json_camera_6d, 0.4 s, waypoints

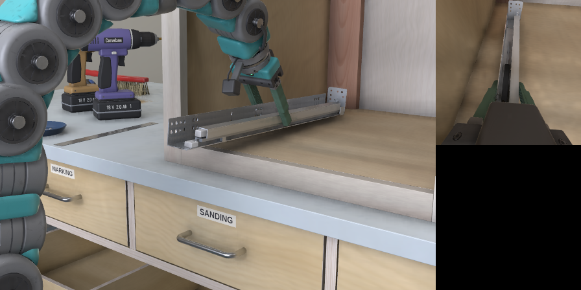R 106 -54 1116, 33 66 68, 80 19 -57, 42. Camera 301, 0 -98 -22
{"arm": {"position": [0.106, -0.054, 1.116], "rotation": [0.510, -0.726, 0.462, 0.796, 0.193, -0.574], "gripper": 0.042}}

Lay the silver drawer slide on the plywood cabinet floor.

{"arm": {"position": [0.146, -0.072, 1.191], "rotation": [0.506, -0.738, 0.447, 0.794, 0.196, -0.575], "gripper": 0.031}}
